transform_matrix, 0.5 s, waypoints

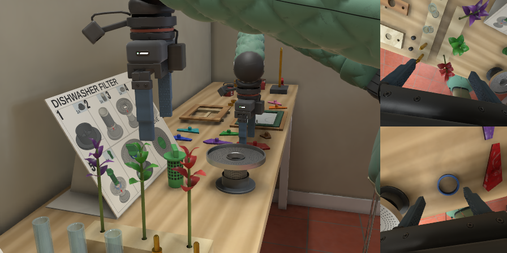R 535 -40 74, 0 0 -100, -26 -97 -1, 80. L 670 483 281, 0 0 -100, 0 -100 0, 110. Camera 532 1015 440, 15 -94 -30, -99 -15 -2
right matrix: 0.966 -0.259 0.003 0.535 -0.259 -0.966 0.005 -0.040 0.002 -0.005 -1.000 0.074; gripper: 0.080
left matrix: 1.000 0.000 -0.002 0.670 0.000 -1.000 -0.001 0.483 -0.002 0.001 -1.000 0.281; gripper: 0.110

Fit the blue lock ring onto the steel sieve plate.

right matrix: 0.966 -0.260 0.006 0.531 -0.260 -0.966 0.001 -0.051 0.005 -0.002 -1.000 0.049
left matrix: 1.000 -0.001 -0.002 0.670 -0.001 -1.000 -0.002 0.484 -0.002 0.002 -1.000 0.280
